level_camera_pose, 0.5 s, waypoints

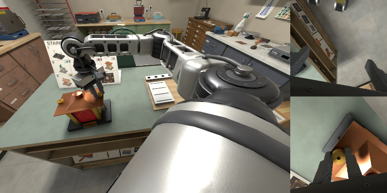R -213 317 317, 0 100 0, -44 0 -90, 24. L -247 161 -80, 0 100 0, -60 0 -80, 110. Base. Head -53 47. Camera 462, 0 73 69, 100 0 0
R447579329500600500456500410024 L438540230500600500440500420110 B500500500 E500500

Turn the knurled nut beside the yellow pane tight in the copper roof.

R447579329500600500400500501000
